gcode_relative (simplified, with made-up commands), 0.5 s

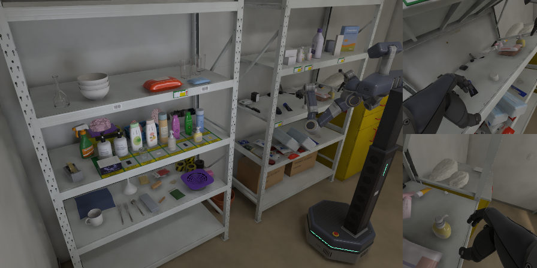R 551 -464 112, 43 3 -90, -2 -100 -4, 59, tips 15 10 124, 24 84 125, 6 84 125, -10 40 66, -22 39 59. L 484 149 158, 14 -33 -93, -89 38 -26, 60, tips 15 -9 124, 24 -84 125, 6 -84 126, -10 -40 66, -21 -39 59. Base. Camera -832 1928 942, 75 -47 -47, -53 -85 0

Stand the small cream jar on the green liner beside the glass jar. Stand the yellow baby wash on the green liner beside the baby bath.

T1 G91 G1 X32.0 Y-9.5 Z-4.4 A-1.1 B7.7 C-1.2 S59.3
T2 G91 G1 X34.1 Y-76.6 Z-26.1 A10.4 B-1.3 C-16.5 S59.9
